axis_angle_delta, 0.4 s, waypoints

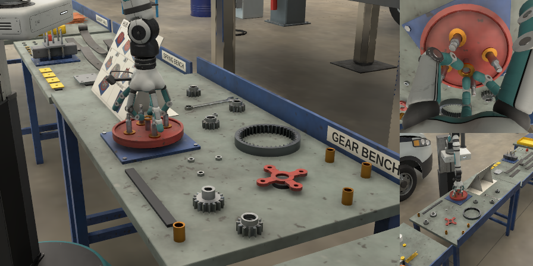R 470 -51 77, 0 -1 -100, 61 79 -1, 27, tips 0 -23 133, 110 -36 130, 13 17 133, -12 17 133, -95 -31 143. Base. Camera 855 -1417 584, -16 92 -37, 99 16 -2

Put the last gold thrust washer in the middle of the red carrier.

position: -0.2 0.0 -2.8; rotation: 0.79 -0.61 -0.03 0.6; gripper: 1.3; thumb: 0.0 0.6 -0.4; index: 0.0 0.0 0.0; middle: -0.4 -0.4 -0.4; ring: 0.3 -0.4 -0.3; little: -0.5 -0.2 -0.4
base: 0.0 0.0 0.0
